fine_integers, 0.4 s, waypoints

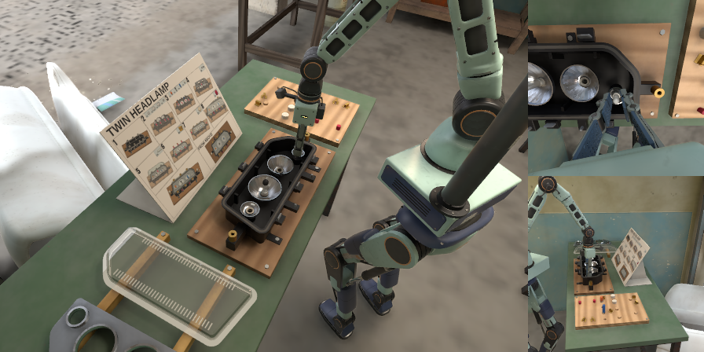R 325 271 71, 0 0 -100, 74 -67 0, 21. Base. Camera -259 779 765, 56 -37 -74, -49 -87 6
32499,27104,7144,-28683,-12751,29,2099,0,0,0

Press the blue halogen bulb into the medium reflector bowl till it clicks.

33765,25724,11344,-28682,-12753,29,2095,-22,-2,0
